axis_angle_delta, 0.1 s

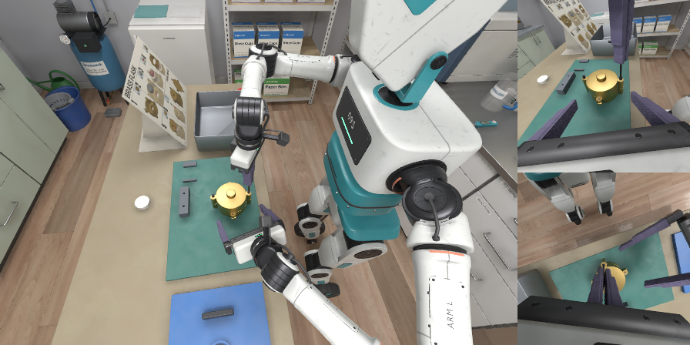R 405 32 1025, 0 0 -100, 39 92 0, 5. L 428 127 966, 30 -76 -57, -93 -36 -1, 128. Base. Camera 419 445 1615, -6 -60 -80, -100 5 4

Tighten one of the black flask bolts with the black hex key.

right position: 0.0 0.0 -0.1; rotation: 0.00 -0.02 1.00 26.5; gripper: 0.0
base: 0.0 0.0 0.0
